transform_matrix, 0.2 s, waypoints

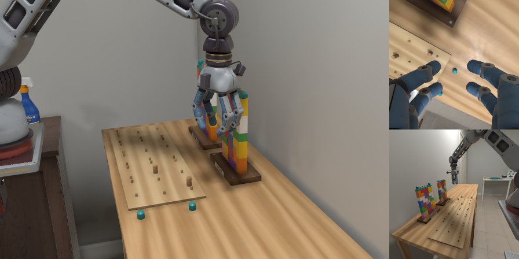R 798 -308 1038, -3 5 -100, 50 -86 -6, 37, tips 19 -26 147, 18 27 147, -18 26 146, -18 -26 147. Camera 498 -1220 1386, 24 91 -35, 96 -27 -4
matrix: 0.865 0.500 -0.033 0.798 0.501 -0.864 0.050 -0.308 -0.004 -0.060 -0.998 1.038; gripper: 0.037; thumb: 0.019 -0.026 0.147; index: 0.018 0.027 0.147; middle: -0.018 0.026 0.146; ring: -0.018 -0.026 0.147

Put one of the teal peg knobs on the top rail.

matrix: 1.000 -0.010 -0.013 0.771 -0.009 -1.000 0.023 -0.331 -0.013 -0.023 -1.000 0.978; gripper: 0.036; ring: -0.018 -0.026 0.146
